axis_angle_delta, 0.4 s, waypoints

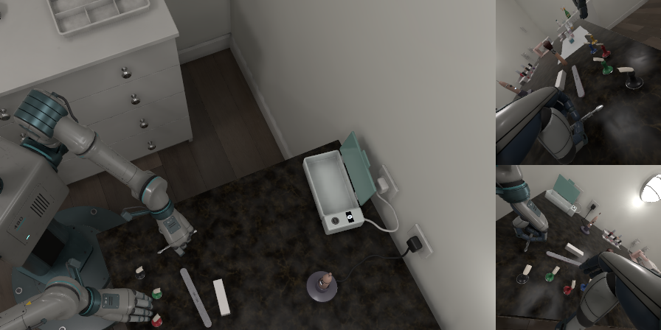R 458 -90 134, 0 0 -100, 88 47 0, 93, tips 15 -10 122, 21 103 119, 4 105 123, -13 105 119, -28 102 98. L 470 121 18, 0 0 -100, -89 47 0, 0, tips 18 -38 104, 20 -54 102, 6 -33 76, -8 -29 69, -17 -31 61. Camera 817 -178 1571, -16 36 -92, 90 43 1

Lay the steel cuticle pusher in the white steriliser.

right position: 0.0 0.0 0.0; thumb: 0.0 0.0 0.0
left position: 0.0 0.0 1.8; rotation: -0.06 0.98 -0.17 0.1; gripper: 0.0; thumb: 0.0 -0.2 -0.2; index: 0.0 0.2 -0.1; middle: 0.0 0.0 0.0; ring: 0.0 0.0 -0.1; little: 0.1 0.0 0.0
